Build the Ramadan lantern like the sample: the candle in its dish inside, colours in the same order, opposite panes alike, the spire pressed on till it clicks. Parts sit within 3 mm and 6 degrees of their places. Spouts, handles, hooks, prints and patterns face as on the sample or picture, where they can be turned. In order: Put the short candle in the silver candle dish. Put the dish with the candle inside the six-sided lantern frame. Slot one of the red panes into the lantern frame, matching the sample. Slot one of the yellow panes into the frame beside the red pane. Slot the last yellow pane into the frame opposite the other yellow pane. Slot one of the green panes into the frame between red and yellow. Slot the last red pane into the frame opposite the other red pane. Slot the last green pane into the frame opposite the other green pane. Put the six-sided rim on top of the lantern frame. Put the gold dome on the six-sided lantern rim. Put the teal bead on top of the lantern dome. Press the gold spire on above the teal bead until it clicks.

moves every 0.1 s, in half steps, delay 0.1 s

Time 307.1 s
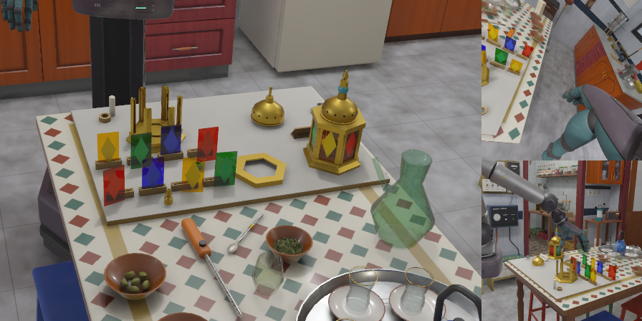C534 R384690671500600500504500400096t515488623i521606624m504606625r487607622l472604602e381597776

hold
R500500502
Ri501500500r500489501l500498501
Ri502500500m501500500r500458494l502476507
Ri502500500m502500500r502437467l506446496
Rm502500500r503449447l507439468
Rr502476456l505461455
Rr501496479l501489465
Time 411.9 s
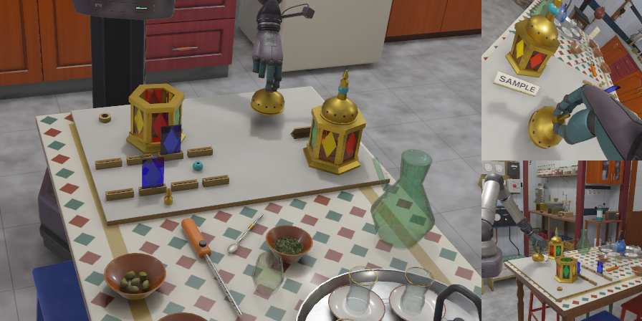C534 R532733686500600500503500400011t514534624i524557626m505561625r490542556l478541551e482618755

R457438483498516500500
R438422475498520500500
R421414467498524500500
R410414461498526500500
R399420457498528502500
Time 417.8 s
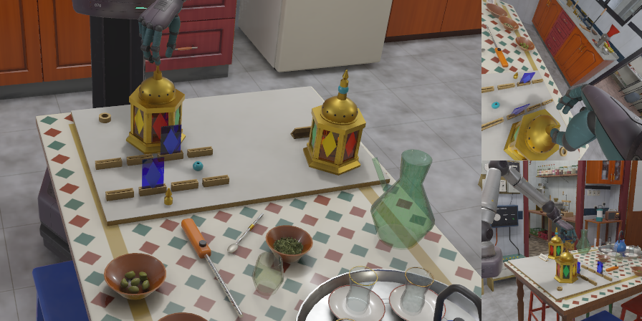C534 R464701651498600495444495417036t515522624i524573625m506573625r490540566l479539560e455600748

R562560425502494498500
R568574420502494498500
R565584422502494498500
R562592427502492498500
R556602434503492496500
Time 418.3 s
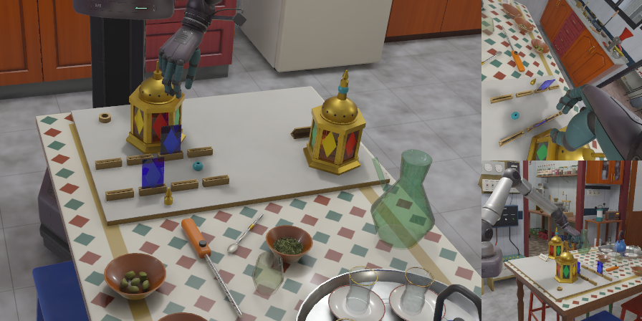C534 R478715635498600497448497415036t515522624i524573625m506573625r490540566l479539560e466613733

R551610441503492496500
R541614451502494498500e526596432
R528616465502494498500
R517602479
R506582491500496498500
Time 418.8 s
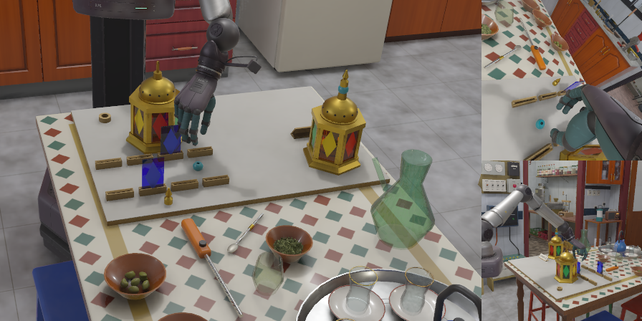C534 R488739624499600500452500412036t515522624i524573625m506573625r490540566l479539560e473633717

R502552498
hold
R498508502
hold
hold
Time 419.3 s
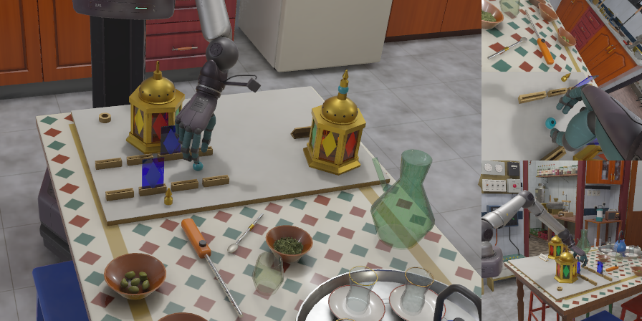C534 R489748623500600500453500412036t515522624i524573625m506573625r490540566l479539560e475641714

hold
R498512502
R498528502
R498538502
R500536502t500504500i500496500m500496500
R499528504
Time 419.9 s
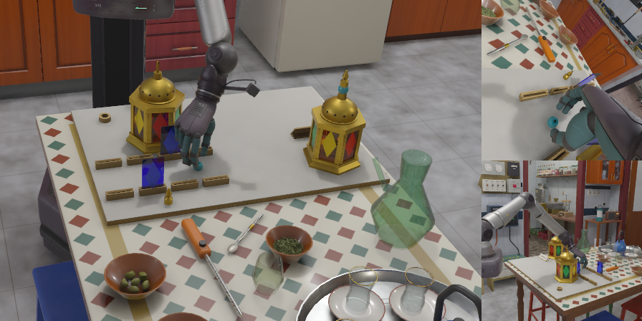C534 R488752623500600500453500412036t515522624i524573625m506573625r490540566l479539560e476643713

R500516502m500496500
Rt500502500i500496500m500496500
Rt500502500m500496500
R498498502i500496500m500496500
Rt500502500i500496500m500495500
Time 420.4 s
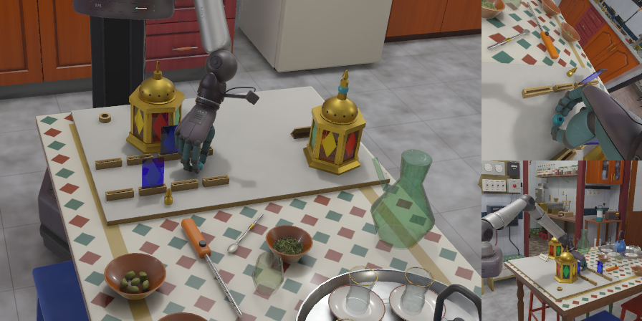C534 R489756623500600500453500412025t515526624i524567625m506566625r490540566l479539560e477646712

Rt500502500i500496500m500496500
Rt500503500i500496500m500495500
Rt500498500i500496500m500498500
Rt500502500i499500500
R500490502t500507498i499499499m500498498r500500498l500500498
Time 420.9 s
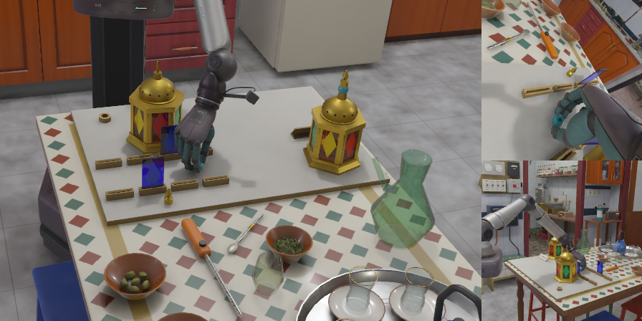C534 R488756623500600500453500412020t515527624i524562625m506561626r490540566l479539560e477646712

R500482502t501513497i499497499m500496498r500500497l501500497
R500468502t501511497
R498460502i499495498m500495498r500500497l501501497
R498458502t500509498i499494498r500500497
R498462502l500500498
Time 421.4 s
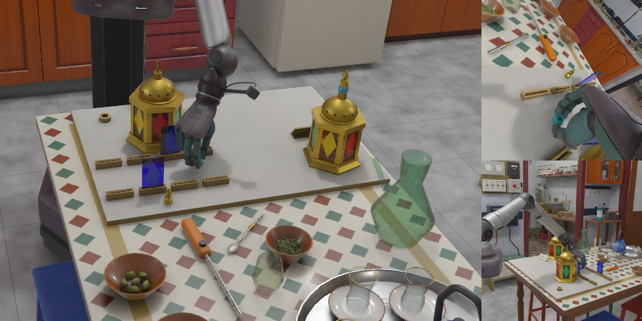C534 R489752623500600500453500412018t516529623i524563625m506561625r490540563l479539556e476643713

R497476504r500500497l500500498
hold
Rr500501497l500501498
hold
hold
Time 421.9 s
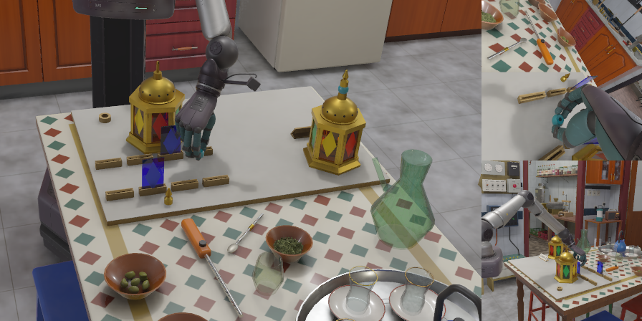C534 R489747623500600500453500412018t515529624i523562625m506561625r491540558l479540553e475640714

R498478502r499501499l500501499
R497454504
R495420505498500500500
R492394511r500501499l500501499
R484376517
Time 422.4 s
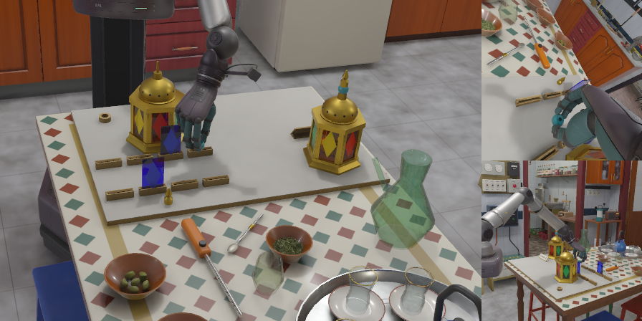C534 R488739623500600500453500412018t515529624i523562625m506561625r490541557l478541552e474636716

R476368526
R466370538
R457376548
R446388562
R436402573500500502500
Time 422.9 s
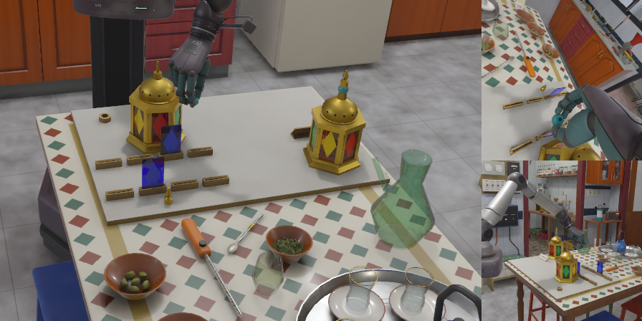C534 R482713630500600499453499412018t515529624i523562625m506561625r490542556l478542551e466617726

R425420585e435418578
R418440591
R420462590500500500500
R428480581
R447494560
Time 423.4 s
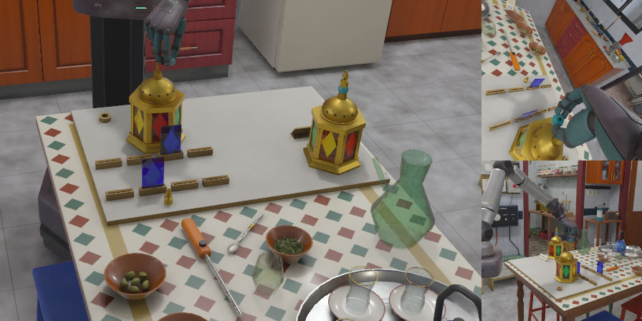C534 R467699647500600498453498412018t515529624i523562625m506561625r490542556l478542551e452600742

R465502540500500500500
R479510520
R490512510
hold
R497504504
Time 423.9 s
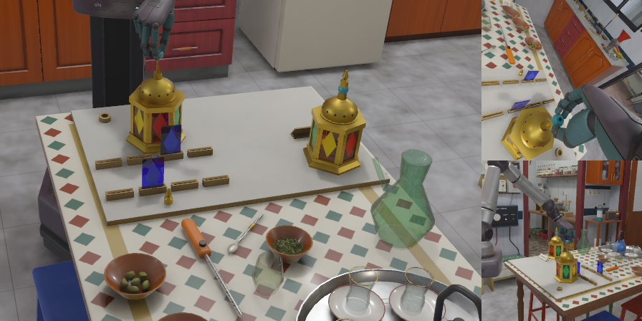C534 R461700654500600498453498412018t515529624i523562625m506561625r490542556l478542551e447596748

hold
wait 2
R500504502502500502500
R500508500504500503500
R500512500
R498514502
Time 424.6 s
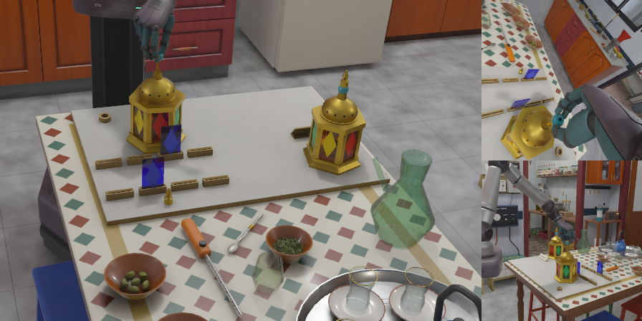C534 R461701654499600500453499412018t515529624i523562625m506561625r490542556l478542551e448597748

R498518502
R497524504
R498528502
R498530502t500508498i500497499m500497499r500501500
R498524502t500503500i500499500m500499500
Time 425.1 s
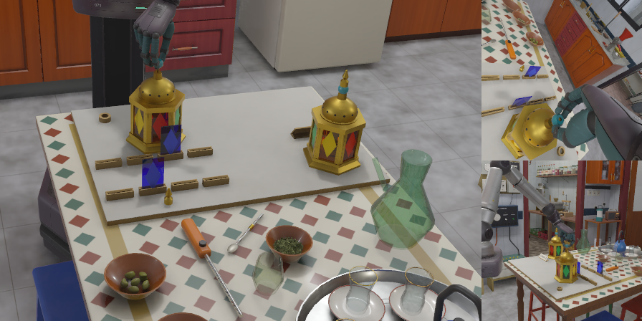C534 R461706654498600500453499412018t515529624i523562625m506561625r490542556l478542551e451599746

R498516502t500499500i500501500m500501500r500499500
Rt500497500i500503500m500503500r500499500
Rt500495500i500505500m500505500
Rt500492500i500508500m500511500r500499504l501498502
Rt500496500m500508500l500499503
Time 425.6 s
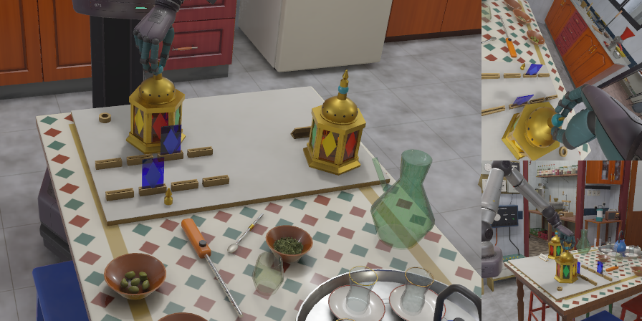C534 R461709654498600500453499412026t515524624i524566625m507565625r490542556l478542551e453600744

Rr500499507l501498505
Ri500502500l500499503
R498488502r500500504l501498503
R497470504l500499503
R498452500t500502500m500499500r500500502l500500503
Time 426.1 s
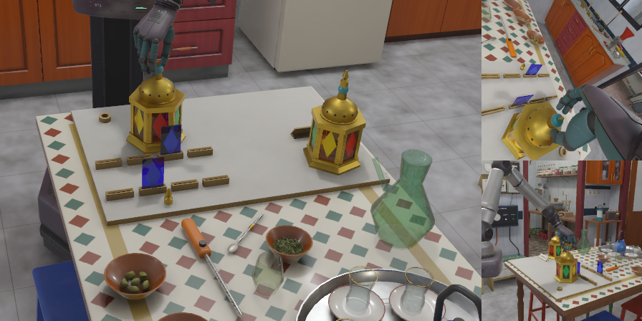C534 R461708654498600500453499412036t515521624i524572625m507572625r490540564l479539557e453600744

R501440496500498500500t500506500i500497500m500497500r499500500l500500501
R502444482t500501500i500499500m500499500r500500501l500500501
R506452462502496502500t500504500i500497500m500497500r500500499
R512468433501494504500t500499500i500500501m500499500r500500501
R518484404501490504500t500505500i500498500m500497500r500500499l501500500
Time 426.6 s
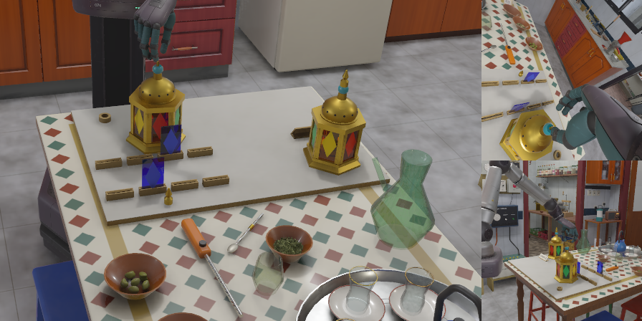C534 R462698650498600500455499411029t515525624i524570625m507569625r490540565l478539559e448597746

R520500384501490504500t500501500i500499500m500499500r500500501
R522514372501488504500t500505499i500497499m500497499r500500499
R523528370501488504500t500498500i500499500m500501500r500500501l500500501
R522540372501488504500
R521550376501488504500
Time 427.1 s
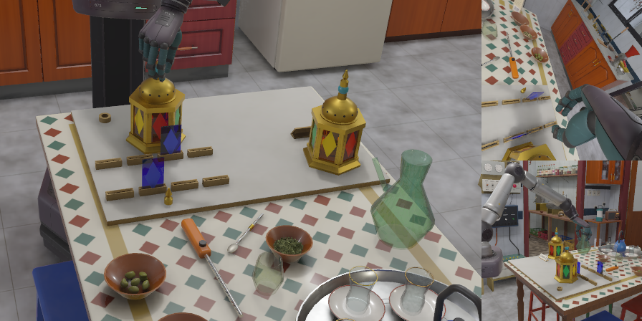C534 R467699625494600502462499408025t515528624i524568625m507567625r490540566l479539559e453607729

R520560382501488504500
R519572388501488504500
R518582393501488504500
R518594404501488504500
R515606417501490506500
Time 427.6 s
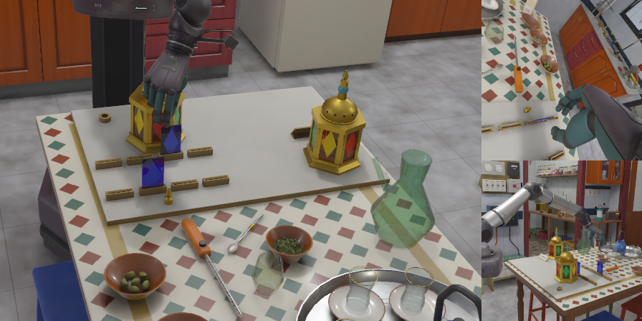C534 R471714600490599503470500405028t515526624i524568625m507568625r490540566l479539560e456629707

R511614435499490506500
R509618457499490504500
R505606475500490502500
R502584490
R498554498
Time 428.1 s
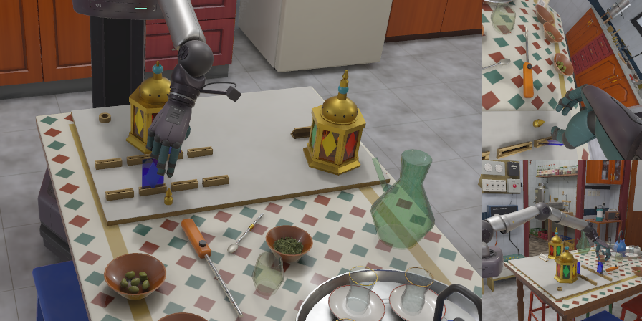C534 R474737588486599504477500403028t515526624i524568625m507569625r490540566l479539560e456656694

hold
R498508502
hold
hold
hold
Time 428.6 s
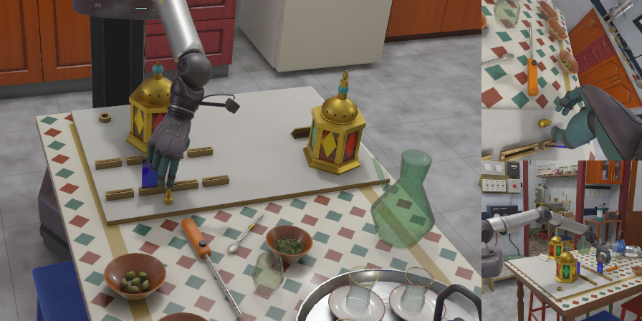C534 R474742588486599503477500403028t515526624i524568625m507569625r490540566l479539560e456661693

R499510504
R499524504
R499540504
R498546502
R498544502
R498536502t500504500i500495500m500495500
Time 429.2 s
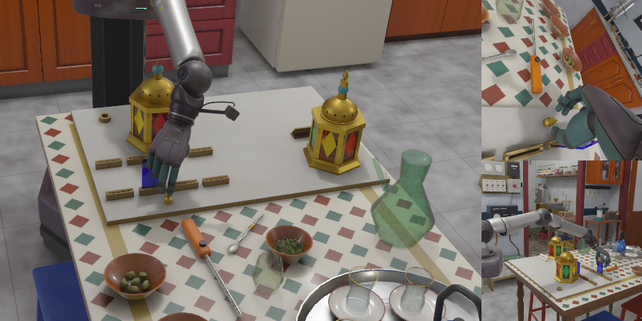C534 R474748588486599503478500403028t515526624i524568625m507569625r490540566l479539560e457665693

R498524502
R497514504i500495500m500495500
Rt500503500i500495500m500495500
Rt500503500i500495500m500495500
Ri500495500m500495500
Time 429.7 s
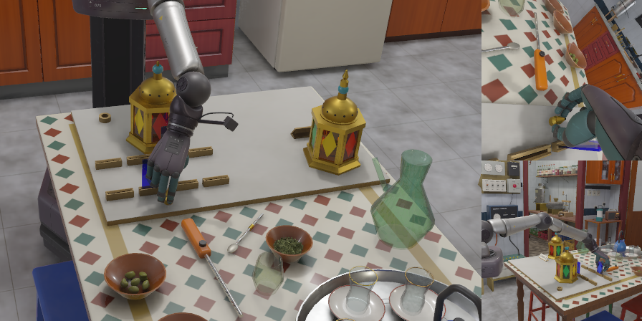C534 R474753588486599503477500403018t515530624i524562625m507563625r490540566l479539560e456669692

Rt500503500i500494500m500495500
Rt500503500i500494500m500495500
R498498502t500503500i500494500m500495500
Rt500499500i500498499m500499500
Rt500505498i499497498m499498498r500500499l500500499
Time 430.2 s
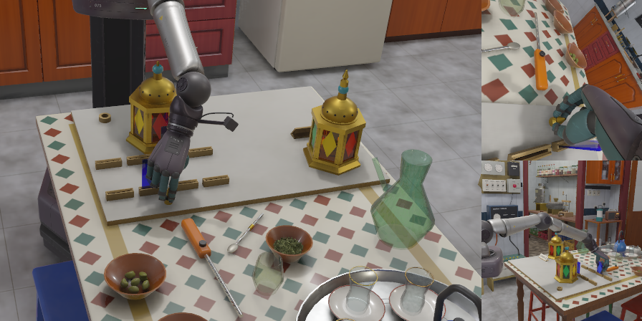C534 R474753588486599503478500403008t515533624i524555626m507556626r490540566l479539560e457669692

R499492504t501511496i498496497m499496497r500500497l500500497
R499480504t501515495i498495498m499494497l501500497
R500466502t501513496r500500497
R498458502i499494498r500500497l501501497
R498456502t500510497m500493497
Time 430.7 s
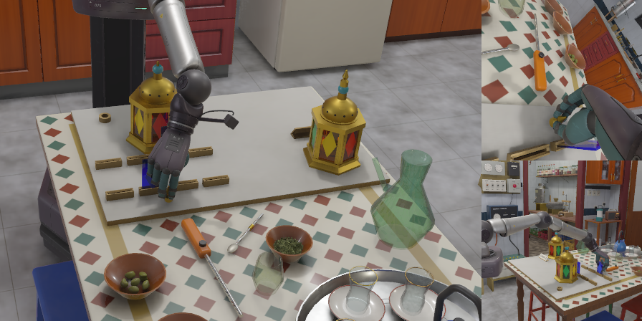C534 R474751588486599503477500403004t516535623i523554625m506555625r490540563l479539557e457667692

R497462504r500500497
R497474504r500500497l500500498
hold
Rt500511497i499495498m500493496r500501497l500500498
hold
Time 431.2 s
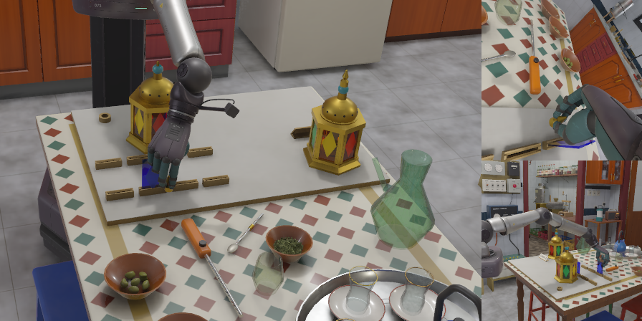C534 R474745588486599503478500403004t515535623i524553625m506555625r490540559l479540553e457662693

hold
R498478502r499501499l500501499
R499456504498500502500
R498424510496500501500
R496402520496500499500r500502499l500501499
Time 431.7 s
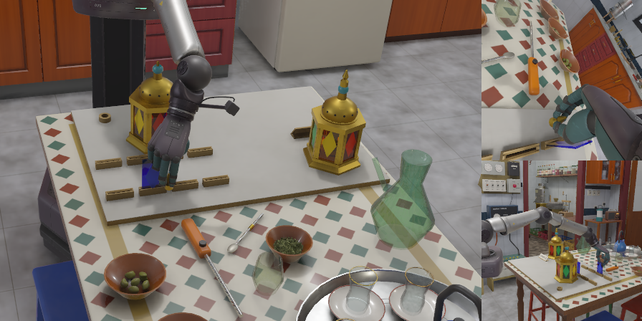C534 R474742588486599503477500403004t515535624i524553625m506555625r490542557l478541552e457661693

R493384533496500499500
R490378547496498499500
R487382563494498499500
R484388576e491374572
R481400590494500499500e489378582
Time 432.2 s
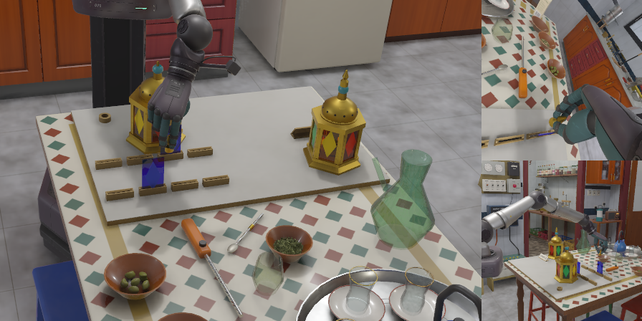C534 R473720595486599499478496402004t515535624i524553625m506555625r490543556l478542551e457638702

R479412600
R479426612496500499500
R478438618496500499500
R475450623496500499500
R474462627496500499500
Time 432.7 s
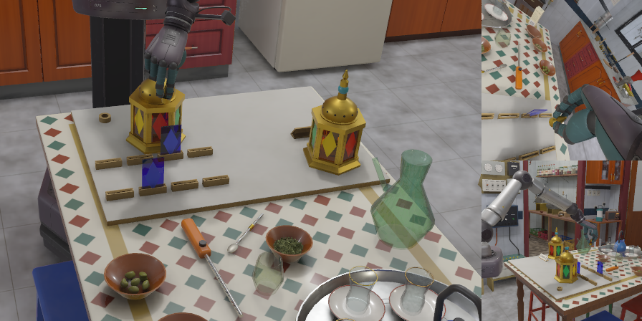C534 R469702615487599495478492403004t515535624i524553625m506555625r490543556l478542551e455613722

R473472631496500499500
R473480631496500499500
R475488623496500499500
R477496612496500499500
R483502584
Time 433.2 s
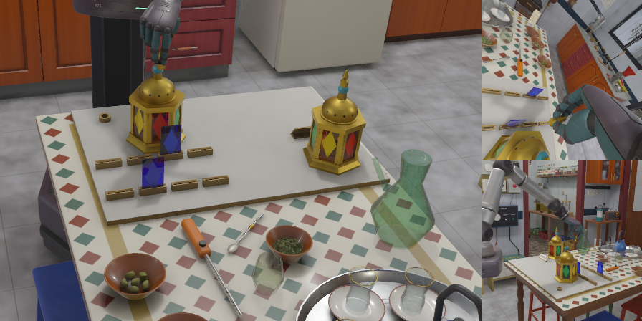C534 R464696642488599491479489403004t515535624i524553625m506555625r490543556l478542551e451599745

R488504559
R494508531500500500500i499496499
R495512515
hold
hold
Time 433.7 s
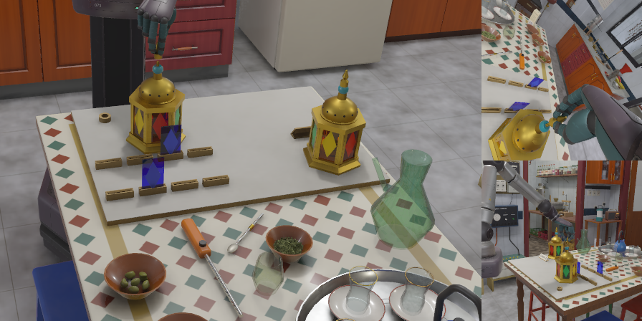C534 R461697654488599490479488403004t515535624i524553625m506555625r490543556l478542551e449596753

R498500502
hold
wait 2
R500502502
R500506502500500502500
R500510502
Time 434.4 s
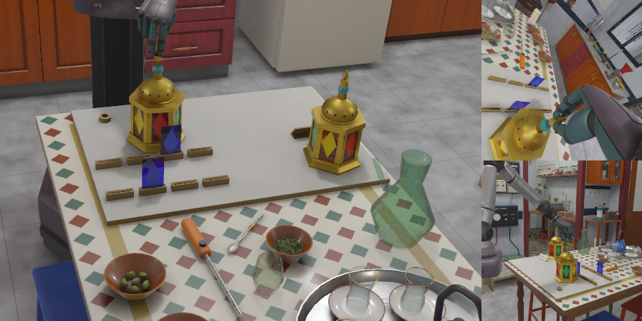C534 R461698654488599490479488403004t515535624i524553625m506555625r490543556l478542551e449596753

R500512502
R498514502
R498514502
R498514502
R500516502
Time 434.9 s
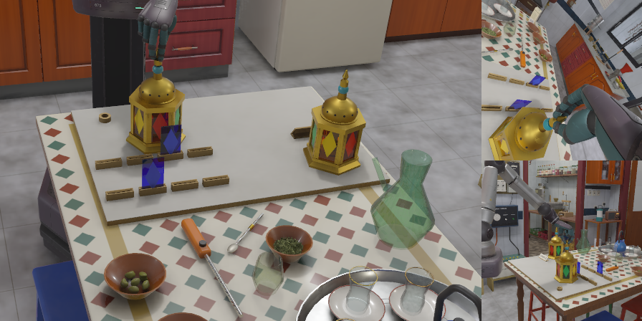C534 R461701654487599490479487403004t515535624i524553625m506555625r490543556l478542551e452597752

R500518502
R499522504
R497528504
R497532504t501508498m500495499
R498532502t501504499i499498499m500497500r500499502l501500502
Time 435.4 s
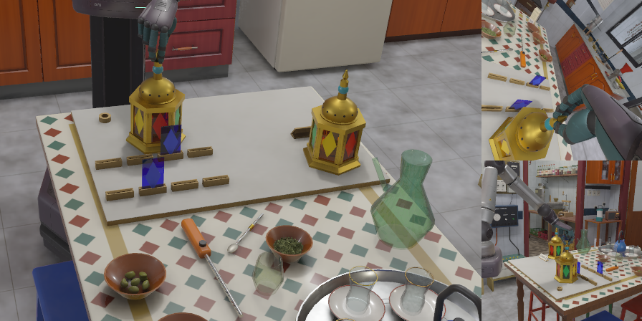C534 R461703654487599489479487403004t515536623i524552625m506556624r490543556l478542551e454598752

hold
R498522502r500499503l501499503
R499512504
R497504504
R498496502
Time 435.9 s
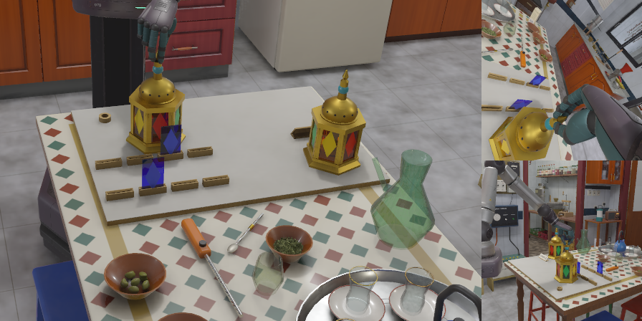C534 R461703654487599489479487403005t515535623i524553625m506556624r490542559l479541554e454598752

R498492502502500500500r500499501l500499501
R498488502
Rt501506498i499497499m500496498
Rt501509498i499496499m500494498r500500499l500501499
hold
